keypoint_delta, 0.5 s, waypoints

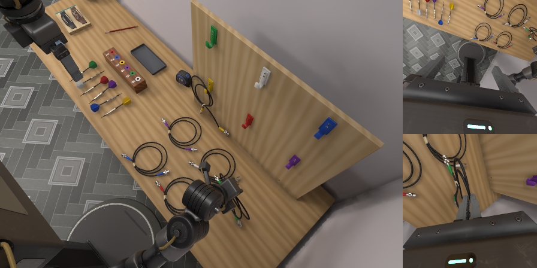R 98 769 177, 44 86 26, 73 -52 44, 5. L -308 426 392, 0 100 0, 73 0 -68, 110. Base. Camera 941, 0 90 44, 100 -1 0

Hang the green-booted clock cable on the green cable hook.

R458390595546447563536425564 L501500501 B500500500
